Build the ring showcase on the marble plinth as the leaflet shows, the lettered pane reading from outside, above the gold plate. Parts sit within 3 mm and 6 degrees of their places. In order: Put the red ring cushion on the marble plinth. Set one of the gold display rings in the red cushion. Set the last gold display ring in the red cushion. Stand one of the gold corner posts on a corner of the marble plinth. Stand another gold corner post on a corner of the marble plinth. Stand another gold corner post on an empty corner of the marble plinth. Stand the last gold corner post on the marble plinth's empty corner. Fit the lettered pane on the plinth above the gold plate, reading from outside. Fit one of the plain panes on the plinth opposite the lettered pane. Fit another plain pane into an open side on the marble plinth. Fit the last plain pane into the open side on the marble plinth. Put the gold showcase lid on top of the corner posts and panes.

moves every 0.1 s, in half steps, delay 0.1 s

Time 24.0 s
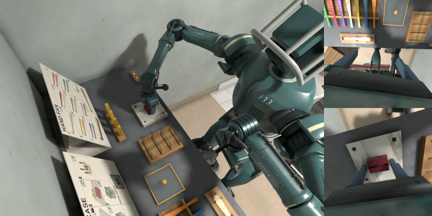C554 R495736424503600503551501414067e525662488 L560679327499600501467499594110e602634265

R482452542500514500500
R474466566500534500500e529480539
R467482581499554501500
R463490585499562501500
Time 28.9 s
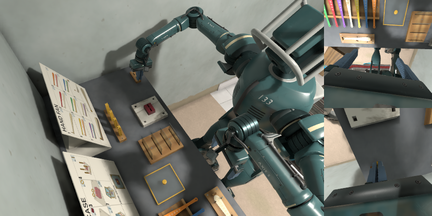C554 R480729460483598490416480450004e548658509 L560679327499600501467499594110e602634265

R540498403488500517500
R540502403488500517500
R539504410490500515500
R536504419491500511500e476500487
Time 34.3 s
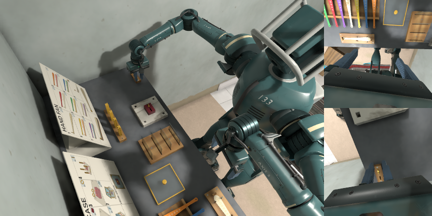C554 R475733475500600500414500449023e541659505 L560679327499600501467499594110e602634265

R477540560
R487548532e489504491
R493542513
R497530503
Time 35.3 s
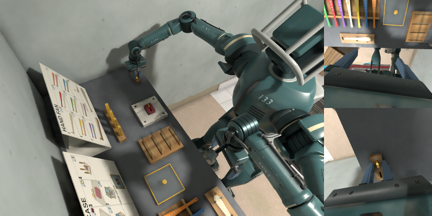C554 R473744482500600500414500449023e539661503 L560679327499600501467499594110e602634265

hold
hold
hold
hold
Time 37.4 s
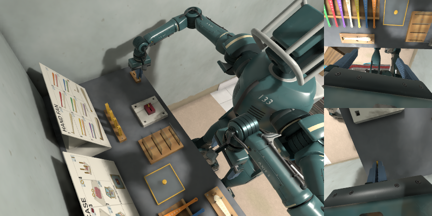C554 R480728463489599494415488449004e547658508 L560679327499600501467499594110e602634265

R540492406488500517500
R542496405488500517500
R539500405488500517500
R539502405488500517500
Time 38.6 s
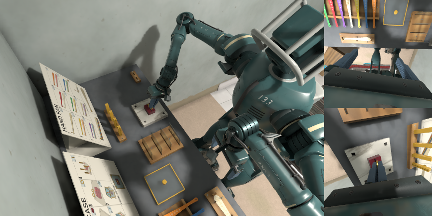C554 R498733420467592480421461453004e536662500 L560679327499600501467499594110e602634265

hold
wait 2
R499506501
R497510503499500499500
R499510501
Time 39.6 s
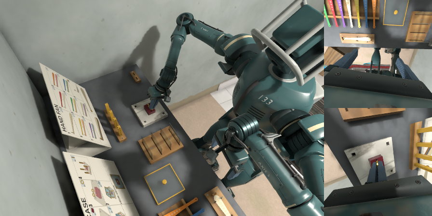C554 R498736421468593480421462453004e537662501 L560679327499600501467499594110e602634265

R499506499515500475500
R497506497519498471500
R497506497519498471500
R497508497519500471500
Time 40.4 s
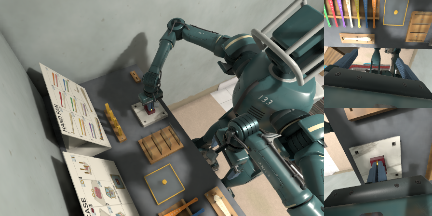C554 R497737420501600500414501448004e525662487 L560679327499600501467499594110e602634265

hold
R500502500500500500511
hold
hold
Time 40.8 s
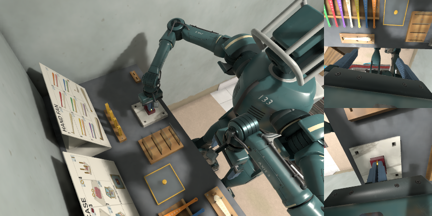C554 R497738420501600500414501448014e525662487 L560679327499600501467499594110e602634265

hold
hold
hold
R500482500500500500518e499488499
R497460500500502500500e501478504
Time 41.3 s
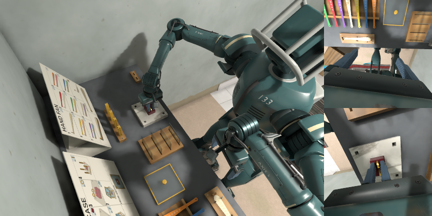C554 R497736420501600500414501448018e525661487 L560679327499600501467499594110e602635265

R486440500500516500500
R469432499500532500500
R449440496500550500500
R435456493500564500500
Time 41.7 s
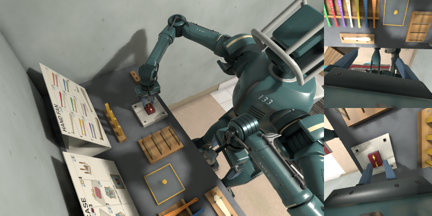C554 R488722420501600499403501476033e524656486 L560679327499600501467499594110e602634265

R427470493500570500500
R424480493500572500500
R422484494500572500500
R422490494501570501500e478494454
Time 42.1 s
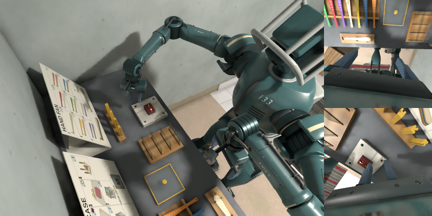C554 R471717419501600499405501531033e519655478 L560679327499600501467499594110e602634265

R422494494501570501500e479494449
R421496493500570503500e479496443
R421498493500568503500
R421500493500564500500
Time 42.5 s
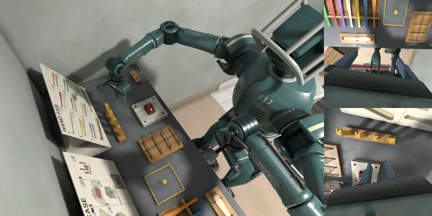C554 R456717417500600500429500570033e514655465 L560679327499600501467499594110e602634265

R428508494500546500500
R439514494501526501500
R462520498501512501500
R483522500
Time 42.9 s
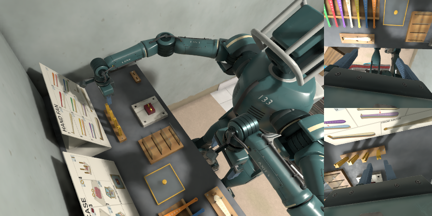C554 R443719416501600500449500586033e511658448 L560679327499600501467499594110e602634265

R493516501
hold
hold
hold
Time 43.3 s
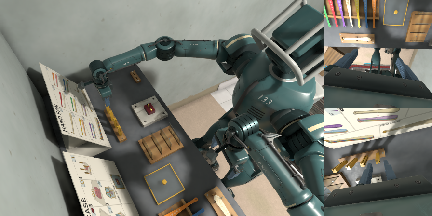C554 R442721416500600500448500586033e511659447 L560679327499600501467499594110e602634265

hold
hold
R499514499
R497528497
R499538499
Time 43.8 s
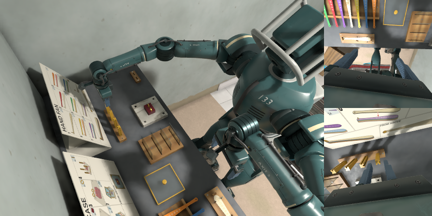C554 R442725416500600500448500586033e511660446 L560679327499600501467499594110e602634265

R499536499
R500530500
R500522500
hold
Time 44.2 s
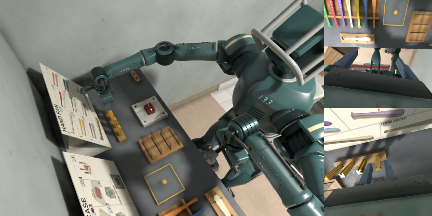C554 R442731416500600500448500586033e511664444 L560679327499600501467499594110e602634265

hold
R500500500
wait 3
R500500500500500500475
hold
hold
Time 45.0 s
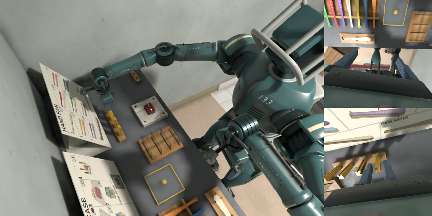C554 R442731416500600500448500586023e511664444 L560679327499600501467499594110e602634265

hold
hold
hold
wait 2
R500484500
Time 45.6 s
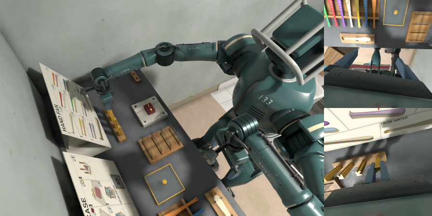C554 R442731416500600500448500586013e511664444 L560679327499600501467499594110e602634265

R500464500
R503442500
R504426499
R511414497
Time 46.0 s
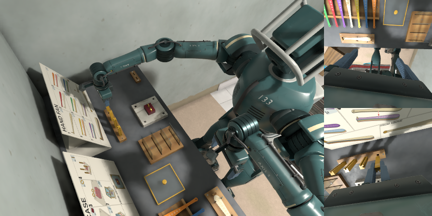C554 R443717416500600500448500586013e511658447 L560679327499600501467499594110e602634265

R523410495499502499500
R545420490
R568438485
R585468482
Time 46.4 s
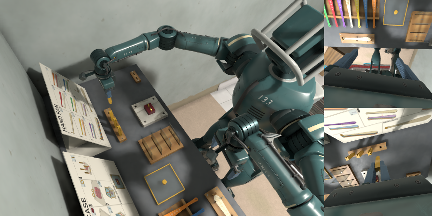C554 R454701413500600500449500586013e513649458 L560679327499600501467499594110e602634265

R592494478
R597512477
R597522477500500500500
R592534478e511504531
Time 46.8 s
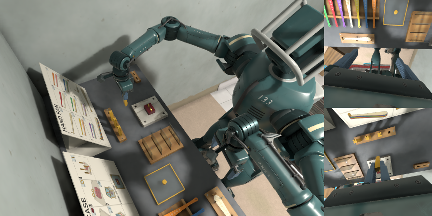C554 R473703409499600500449500586013e516649470 L560679327499600501467499594110e602634265

R585546479
R568558482
R550566488
R531562492
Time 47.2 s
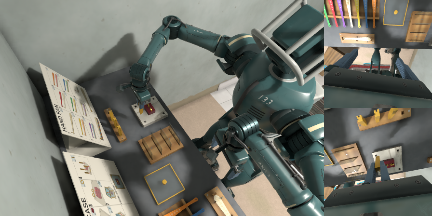C554 R489717405500600500449500586013e517652474 L560679327499600501467499594110e602634265

R516554496
R506542497
R501528499
R500514500
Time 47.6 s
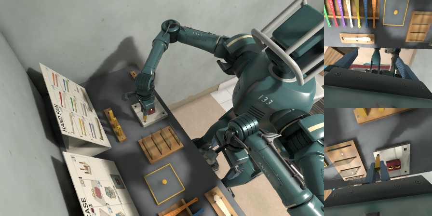C554 R490724404500600500449500586013e517656473 L560679327499600501467499594110e602634265

hold
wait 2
R497506500
R497512500501498499500
R500514500
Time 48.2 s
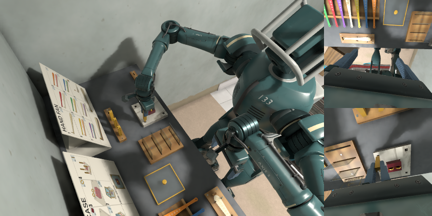C554 R490726404500600500449500586013e517657473 L560679327499600501467499594110e602634265

R500514500
R500518500
R500524500
R500522500
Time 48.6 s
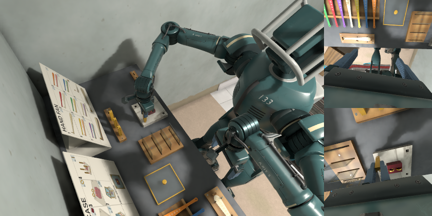C554 R490729404500600501448500586013e516659472 L560679327499600501467499594110e602634265

hold
hold
R500500500499500499512
hold
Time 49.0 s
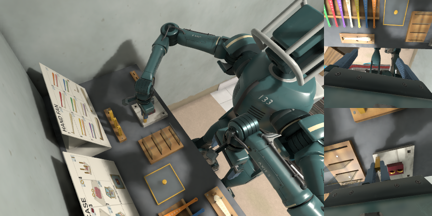C554 R490730404500600500448500586014e516659473 L560679327499600501467499594110e602634265

hold
hold
hold
hold
R500484500501500501508
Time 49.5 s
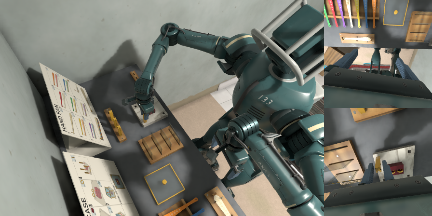C554 R490730404501600500448501586025e517659473 L560679327499600501467499594110e602634265

R499466499
R489452491
R474448481e493474481
R448464463e484478452
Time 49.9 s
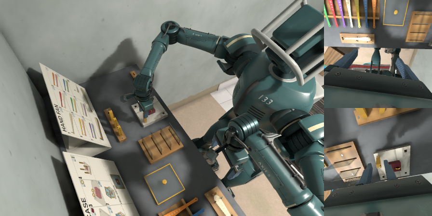C554 R487721402500600500448500586033e516655471 L560678327499600501467499594110e602634265

R429484446
R419496439500500500500
R418502440499500501500
R426512446
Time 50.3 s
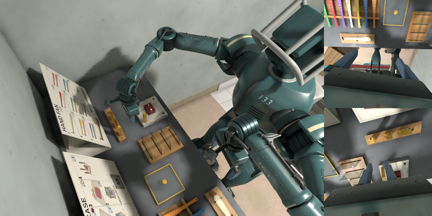C554 R470719390501600500448500586033e511655452 L560679327499600501467499594110e602634265

R437524455
R462540472
R486550491
R499544501
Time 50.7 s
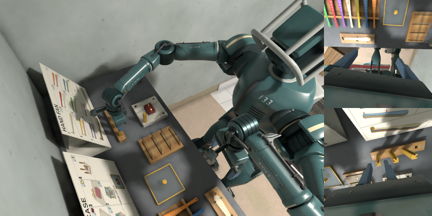C554 R461728384500600500448500586033e511660439 L560679327499600501467499594110e602634265

R500530500
R500514500
hold
hold
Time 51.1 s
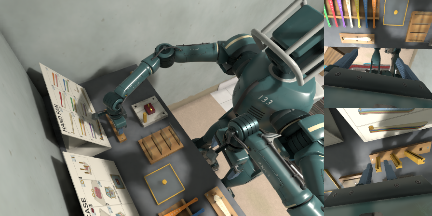C554 R461731384500600500448500586033e511662439 L560679327499600501467499594110e602634265

hold
R500500500500500500475
hold
hold
hold
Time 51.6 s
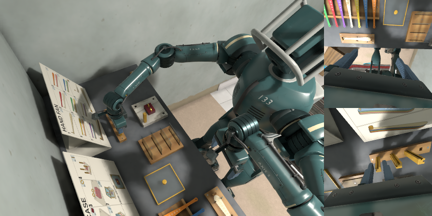C554 R461731384500600500448500586017e511662439 L560679327499600501467499594110e602634265

hold
hold
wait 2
R500482500
R503462503
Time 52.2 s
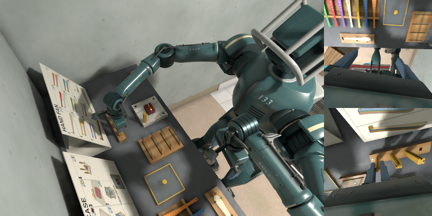C554 R461730384500600500448500586014e511661439 L560679327499600501467499594110e602634265

R512446519
R526442542
R541452566
R553468582
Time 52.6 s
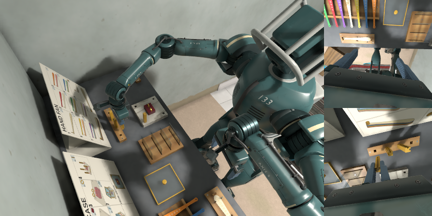C554 R467718392499600500448500586013e511655453 L560679327499600501467499594110e602634265

R557482589
R560488592
R560494595
R560496595
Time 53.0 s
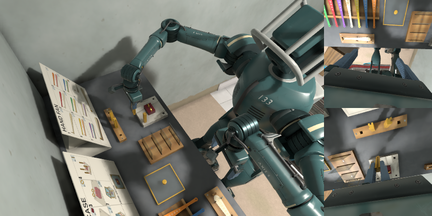C554 R480715412499600500448500586013e519653477 L560679327499600501467499594110e602635265

R559498593500502500500e556498596
R559502593e562496588
R556510588
R551520579
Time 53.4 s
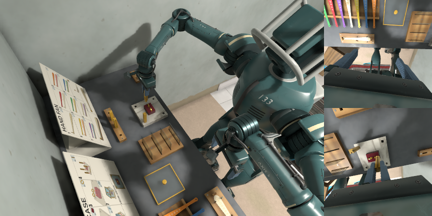C554 R493715432499600499449500586013e532653497 L560679327499600501467499594110e602635265

R540532562
R526540542
R511538520
R504530507
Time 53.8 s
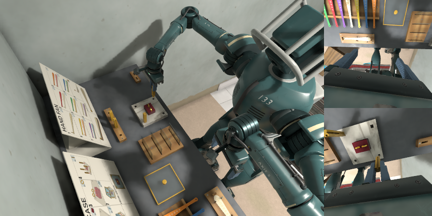C554 R500723442499600499449500586013e541656504 L560679327499600501467499594110e602635265

R501516501
hold
hold
R496506498501500499500
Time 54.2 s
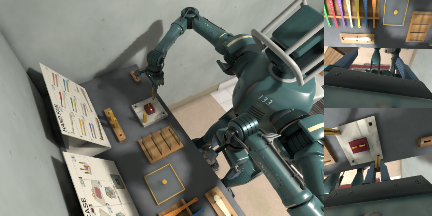C554 R500725442499600500449500586013e541657504 L560679327499600501467499594110e602635265

R494510500500500497500
R497512500
R500512500
R500518500
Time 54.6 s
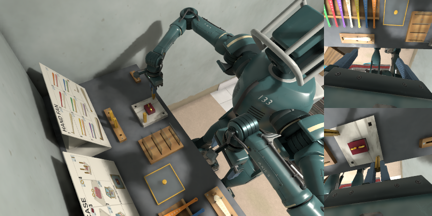C554 R499728442501600500449501586014e540657503 L560679327499600501467499594110e602635265

R500522500
R500516500
hold
hold
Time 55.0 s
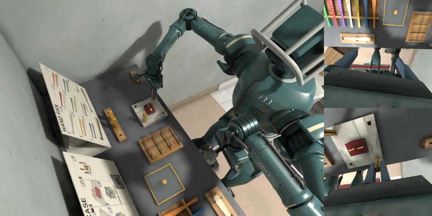C554 R499730442501600500449501586014e539658503 L560679327499600501467499594110e602635265

R500502500500498500512
hold
R500502500500500500500
hold
hold
